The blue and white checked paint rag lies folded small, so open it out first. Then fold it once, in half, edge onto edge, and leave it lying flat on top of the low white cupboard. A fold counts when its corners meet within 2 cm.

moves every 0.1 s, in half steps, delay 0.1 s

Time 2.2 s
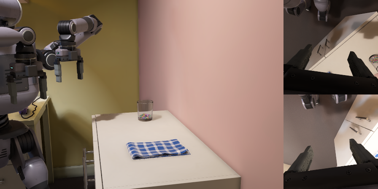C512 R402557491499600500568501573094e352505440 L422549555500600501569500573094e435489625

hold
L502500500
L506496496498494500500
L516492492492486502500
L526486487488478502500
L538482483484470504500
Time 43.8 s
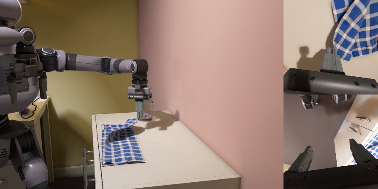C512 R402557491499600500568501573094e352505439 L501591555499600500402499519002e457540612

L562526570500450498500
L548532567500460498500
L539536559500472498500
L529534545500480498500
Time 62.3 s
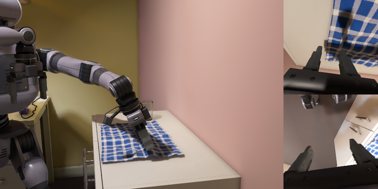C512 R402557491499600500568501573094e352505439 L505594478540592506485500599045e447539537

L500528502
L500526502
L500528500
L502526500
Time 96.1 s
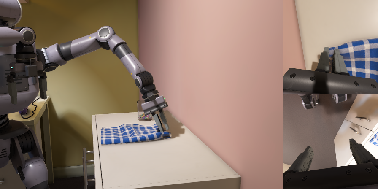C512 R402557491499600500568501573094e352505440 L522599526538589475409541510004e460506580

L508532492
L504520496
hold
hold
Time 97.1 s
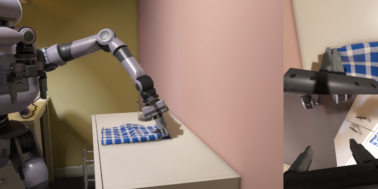C512 R402557491499600500568501573094e352505439 L521598526537589475409541509004e459503580

L425462532506494514540e481458554
L407486538508492520540e483470556
L399498541510492520540e481472544
L395500541512492520526e483480546
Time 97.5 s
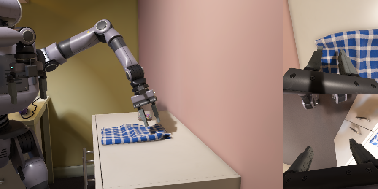C512 R402557491499600500568501573094e352506440 L504592533529594481405530507059e455495591

L395498541512492520500e483484546
L397498539511492522500e483482534
L397500541511492522500
L397500541511492522500
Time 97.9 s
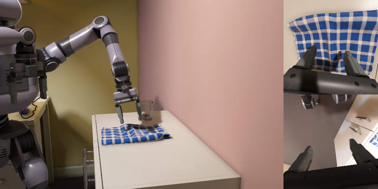C512 R402557491499600500568501573094e352505440 L482591542516598490401516503070e451491599

L399498539510492520500
L409498534510492518500
L429498528508494514500
L450500519506496510500
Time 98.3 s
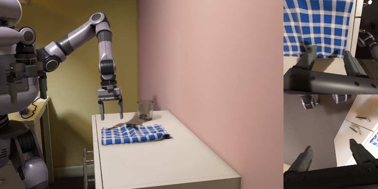C512 R402557491499600500568501573094e352506440 L462590550503600498400503499070e447487603

L476500509
L492500504502500504500
hold
hold
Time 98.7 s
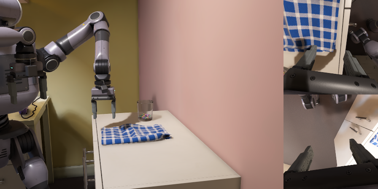C512 R402557491499600500568501573094e352505440 L457590551499600500400499498070e447487604

L498512502500496500460
L496522504500492498460
L496528506500492498460
L496528508498492500500
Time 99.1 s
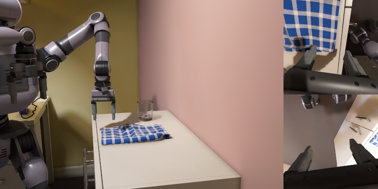C512 R402557491499600500568501573094e352505440 L457593552500600500400500494070e448488602

L496526506498494500500
L494528504500494500467
L494528502
L496526500e514520494
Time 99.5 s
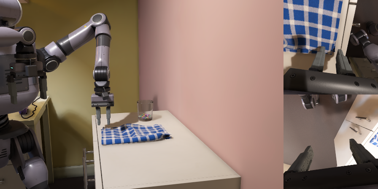C512 R402557491499600500568501573094e352505440 L455600553500600500401500489030e450490599

L496526500e514524500
L494526500e514524500
L496514500
hold
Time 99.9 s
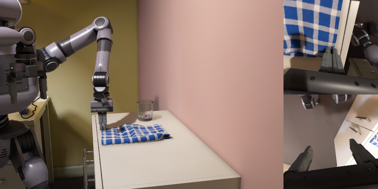C512 R402557491499600500568501573094e352505440 L455605553500600500401500489005e453494599

hold
L500482500
L502458496500500500540
L511438478500506500540
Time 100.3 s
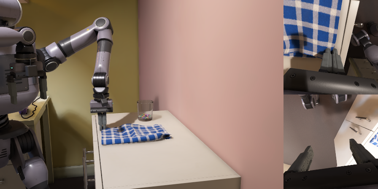C512 R402557491499600500568501573094e352505439 L455602553500600500401500489005e451492602

L519434460500512500540
L519444458500512500540
L515460466500510500540
L508480482500504500540
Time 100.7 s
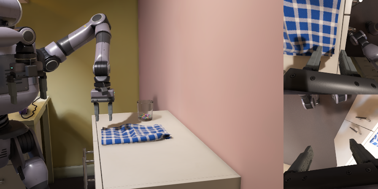C512 R402557491499600500568501573094e352505440 L458589546500600500400500496046e449489601

L504496494500502500534
hold
hold
L500500500
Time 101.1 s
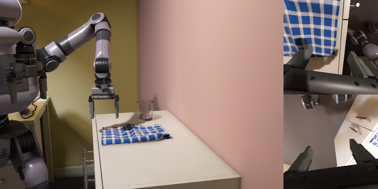C512 R402557491499600500568501573094e352505440 L459588544500600500400500498094e449488600

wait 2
L504484500500506500500
L506464498500514500500
L510442496500524500500
L514426494500530500500
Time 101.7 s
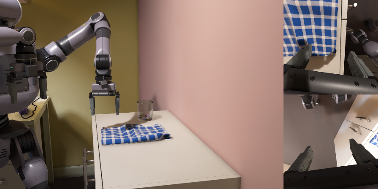C512 R402557491499600500568501573094e352505439 L460583544500600500400500505094e448488602

L518414494500536500500
L518410494500538500500
L516414496502536500500
L516424496502534500500
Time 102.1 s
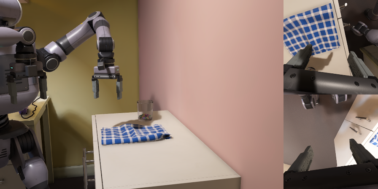C512 R402557491499600500568501573094e352505439 L463564543500600499405500532094e445486608

L512442496500526500500
L508460496500518500500
L504480498
hold
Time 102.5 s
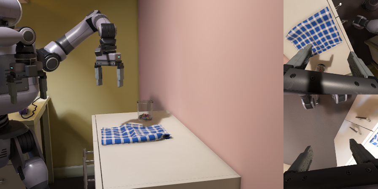C512 R402557491499600500568501573094e352505439 L466553542500600500412500548094e443484609

L500500500
hold
hold
hold
